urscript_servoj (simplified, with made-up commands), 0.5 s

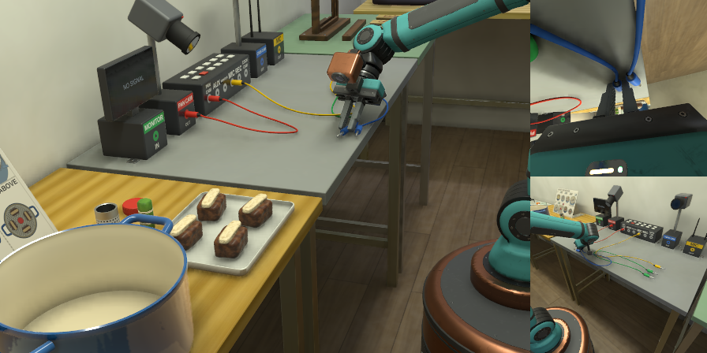R joints -19 -16 130 49 69 -105, 405 282 877, -16 69 -71, -97 -24 0, 13. Camera -570 1464 1439, 67 -62 -41, -70 -71 -6
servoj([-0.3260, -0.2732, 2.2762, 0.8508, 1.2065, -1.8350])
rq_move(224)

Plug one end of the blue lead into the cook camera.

servoj([-0.2737, -0.2642, 2.1952, 0.8253, 1.2787, -1.7991])
rq_move(254)
